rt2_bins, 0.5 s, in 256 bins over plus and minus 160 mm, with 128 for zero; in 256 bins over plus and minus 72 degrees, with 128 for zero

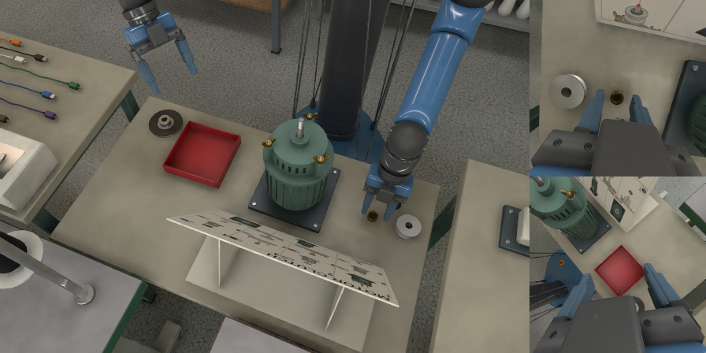R 394 -372 303, 33 37 -87, 75 -67 0, 80. L 492 111 48, 26 -5 -97, -18 -98 0, 42. Base. Camera 938 -45 914, -49 -13 -86, -20 98 -3

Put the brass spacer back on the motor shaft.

0 128 128 128 128 128 128 37 129 127 105 128 128 128 141 128 128 128
